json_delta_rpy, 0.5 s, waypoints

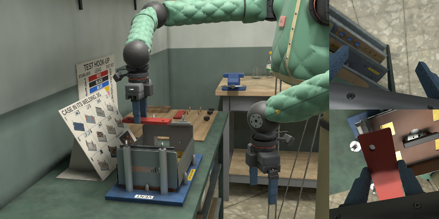R 751 162 257, 0 0 -100, -49 -87 0, 44. L 454 457 102, 0 0 -100, 0 100 0, 110. Base. Camera 871 1358 583, -16 -96 -24, -98 18 -4

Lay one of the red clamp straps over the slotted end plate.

{"right": {"position": {"x": 17.9, "y": 43.5, "z": -34.0}, "rotation": {"roll": 0.2, "pitch": -0.1, "yaw": 5.3}, "grip": 0.31}, "left": {"position": {"x": 0.0, "y": 0.5, "z": 0.8}, "rotation": {"roll": 0.1, "pitch": 0.0, "yaw": 0.0}}, "base": {"forward": 0.0, "left": -0.1, "turn_left": 0.0}}
